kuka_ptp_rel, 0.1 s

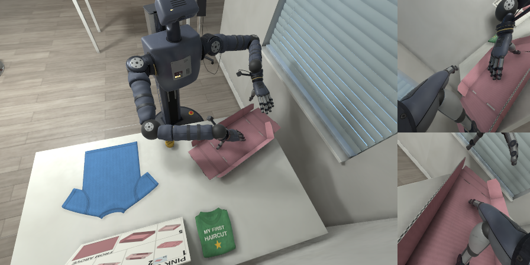R joints 73 18 -78 79 91 -62 -33, 544 47 781, 1 -1 -100, 5 100 -1, 96, tips 2 -29 113, 25 135 106, 3 143 112, -16 136 106, -37 122 88. L joints 16 79 -14 133 54 -46 34, 489 270 898, 36 -13 -92, -86 33 -38, 96, tips 17 30 115, 25 -137 104, 4 -144 110, -17 -139 104, -37 -122 87. Torso joints 552. Base. Camera 856 -404 1677, -42 32 -85, 54 84 5

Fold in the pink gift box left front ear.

R: PTP_REL {A1 0.02, A2 0.02, A3 -0.01, A4 0.10, A5 -0.04, A6 0.00, A7 0.09}
L: PTP_REL {A1 -3.26, A2 1.58, A3 0.80, A4 0.49, A5 -2.25, A6 2.38, A7 2.17}
